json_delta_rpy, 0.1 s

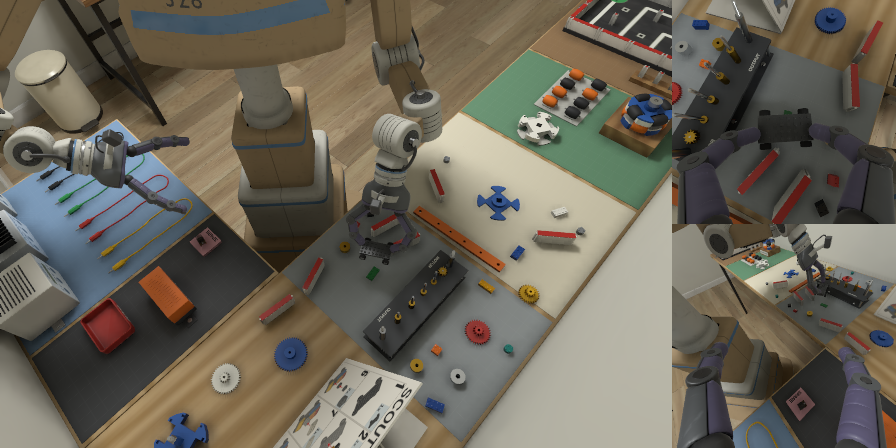R 303 -117 239, -15 82 -55, 98 8 -16, 126, tips 0 -74 146, 0 74 147. L 397 254 85, 50 -17 -85, -33 -94 -1, 52, tips 0 36 136, 0 -33 133. Base. Camera 812 229 865, -52 -7 -85, 0 100 -8

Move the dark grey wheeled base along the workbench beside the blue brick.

{"left": {"position": {"x": -11.8, "y": 6.1, "z": 2.9}, "rotation": {"roll": 0.1, "pitch": -0.2, "yaw": -5.8}, "grip": 0.29}}
